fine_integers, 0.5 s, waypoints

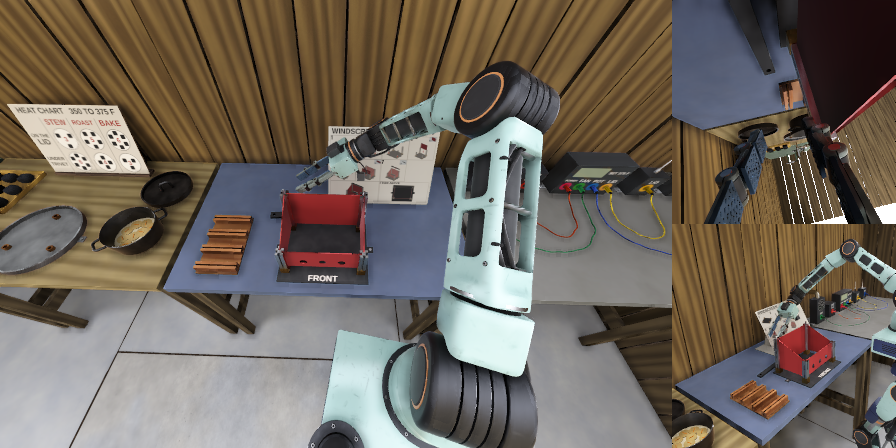R 523 359 186, -21 80 -56, -97 -26 0, 46. Head 11 54. Camera -8 149 730, 58 11 -81, 19 -98 0
52338,35881,18635,-18746,14455,9930,4598,1922,9436

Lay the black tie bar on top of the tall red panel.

53510,36405,2440,-18705,14435,9926,4599,1920,9434
